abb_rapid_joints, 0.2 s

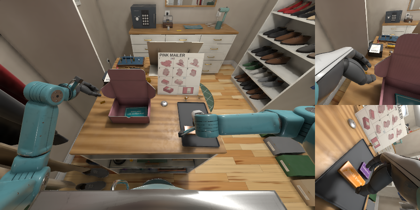R joints 70 44 -96 132 25 -103 85, 392 -207 72, -2 -32 -95, 100 -7 0, 67, tips 15 6 125, 21 87 126, 4 88 125. L joints 20 31 2 120 26 -82 64, 528 313 178, 38 -46 -81, -78 -62 -1, 26, tips 16 -27 125, 21 -68 126, 4 -67 125. Torso joints 361. Base. Head 0 50. Camera 127 0 553, 64 0 -77, 0 -100 0
T_ROB_R: MoveAbsJ [70.3,43.7,-96.0,131.6,24.6,-103.4,85.2], vmax, fine, tool0;
T_ROB_R: g_MoveTo 66.7;
T_ROB_R: Set_thumb [15.2,6.0,124.5];
T_ROB_R: Set_index [21.2,87.5,125.5];
T_ROB_R: Set_middle [4.2,87.8,125.1];
T_ROB_L: MoveAbsJ [20.0,30.9,2.5,119.9,26.1,-82.1,63.6], vmax, fine, tool0;
T_ROB_L: g_MoveTo 26.0;
T_ROB_L: Set_thumb [15.6,-26.5,124.7];
T_ROB_L: Set_index [20.7,-67.6,125.6];
T_ROB_L: Set_middle [3.9,-67.3,125.3];
Set_torso [361.4];
Set_base [0.0,0.0,0.0];
Set_head [-0.1,50.0];

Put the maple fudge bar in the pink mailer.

T_ROB_R: MoveAbsJ [70.1,43.8,-96.2,131.5,24.3,-103.2,85.2], vmax, fine, tool0;
T_ROB_R: g_MoveTo 66.8;
T_ROB_R: Set_thumb [15.3,5.6,124.5];
T_ROB_R: Set_index [21.2,87.4,125.5];
T_ROB_R: Set_middle [4.2,87.6,125.2];
T_ROB_L: MoveAbsJ [20.0,30.9,2.4,119.9,26.0,-82.1,63.6], vmax, fine, tool0;
T_ROB_L: g_MoveTo 26.4;
T_ROB_L: Set_thumb [15.7,-27.1,124.7];
T_ROB_L: Set_index [20.7,-67.5,125.6];
T_ROB_L: Set_middle [3.7,-67.9,125.3];
Set_base [-0.1,0.0,0.0];
Set_head [-0.1,49.9];
